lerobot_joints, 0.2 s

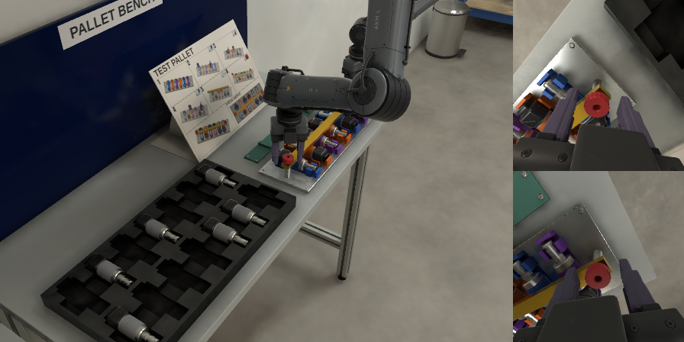R joints -53 7 -26 117 36 -61 32, 66 -158 78, 0 0 -100, -67 -74 0, 55. L joints -9 42 -34 108 -62 -58 -152, 228 243 80, 0 0 -100, 97 24 0, 55. Torso joints 707. Base. Camera 87 1380 948, 15 -77 -63, -98 -20 0
{"right_j1.pos": -53.1, "right_j2.pos": 6.9, "right_j3.pos": -26.1, "right_j4.pos": 117.1, "right_j5.pos": 35.9, "right_j6.pos": -60.9, "right_j7.pos": 31.6, "right_grip.pos": 58, "left_j1.pos": -8.5, "left_j2.pos": 42.5, "left_j3.pos": -34.3, "left_j4.pos": 108.0, "left_j5.pos": -62.1, "left_j6.pos": -57.9, "left_j7.pos": -151.9, "left_grip.pos": 58, "t1.pos": 706.8, "forward.pos": 0.0, "left.pos": 0.0, "turn_left.pos": 0.0}

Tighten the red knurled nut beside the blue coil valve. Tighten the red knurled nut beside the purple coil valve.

{"right_j1.pos": -53.0, "right_j2.pos": 9.9, "right_j3.pos": -30.0, "right_j4.pos": 121.2, "right_j5.pos": 44.8, "right_j6.pos": -62.9, "right_j7.pos": 27.2, "right_grip.pos": 58, "left_j1.pos": -8.1, "left_j2.pos": 43.0, "left_j3.pos": -32.4, "left_j4.pos": 111.7, "left_j5.pos": -69.4, "left_j6.pos": -58.5, "left_j7.pos": -145.3, "left_grip.pos": 58, "t1.pos": 706.9, "forward.pos": 0.0, "left.pos": 0.0, "turn_left.pos": 0.0}
